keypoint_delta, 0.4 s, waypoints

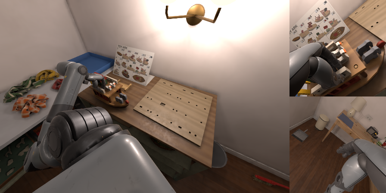R 563 274 -191, 0 100 0, 86 0 -50, 96, tips 17 -13 122, 29 106 123, 6 107 125, -18 107 121. L -288 439 499, 1 100 1, -53 1 -85, 7, tips 17 -33 124, 24 -57 125, 6 -57 125, -14 -43 56. Base. Head 52 46. Camera 614, 0 72 70, 100 0 0

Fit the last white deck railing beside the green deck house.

R500500500499500499500500502 L500502500496499495502499505t500503500i500497500m500497500r500500500 B500500500
